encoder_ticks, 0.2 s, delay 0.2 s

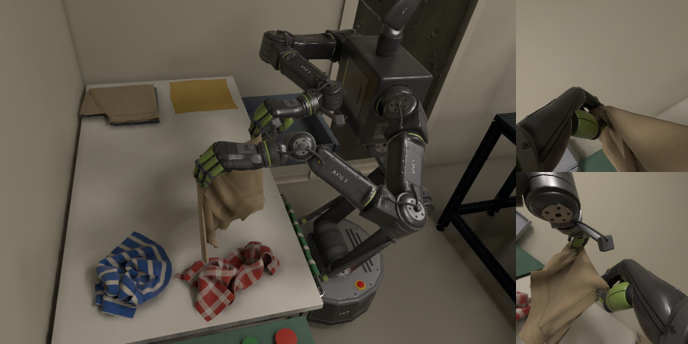R joints 100 -16 -88 94 23 -98 93, 447 231 1138, 63 13 -77, 75 16 64, 1, tips 17 46 121, 20 64 127, 3 58 125, -12 51 121, -28 53 109. L joints 52 64 -30 107 40 -51 37, 602 368 1147, 65 -1 -76, -76 0 -65, 0, tips 19 -46 121, 21 -62 126, 4 -60 126, -12 -54 122, -28 -56 109. Torso joints 415. Base. Camera 657 1036 1759, -19 -72 -66, -98 20 6
3187,1865,1044,3119,2310,935,3111,1,17,46,121,20,64,127,3,58,125,-12,51,121,-28,53,109,2638,2777,1708,3261,2501,1472,2464,0,19,-46,121,21,-62,126,4,-60,126,-12,-54,122,-28,-56,109,415,0,0,2048

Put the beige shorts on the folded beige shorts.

3186,1871,1044,3130,2309,935,3113,0,21,79,99,19,31,112,5,45,119,-12,51,121,-28,53,109,2643,2769,1705,3256,2490,1465,2466,0,22,-80,99,20,-34,114,5,-47,119,-12,-54,122,-28,-56,109,415,46,-9,1957
